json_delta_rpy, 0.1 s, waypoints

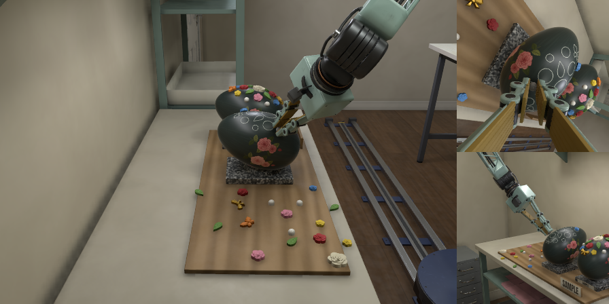R 861 263 1051, 32 -63 -71, 33 -63 70, 13. Base. Camera 965 1257 1446, 4 -90 -43, -100 -4 -1

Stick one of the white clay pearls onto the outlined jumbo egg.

{"arm": {"position": {"x": 1.2, "y": -3.5, "z": -4.1}, "rotation": {"roll": 0.0, "pitch": -0.1, "yaw": 0.1}, "grip": 0.06}, "base": {"forward": 0.1, "left": 0.0, "turn_left": 0.0}}
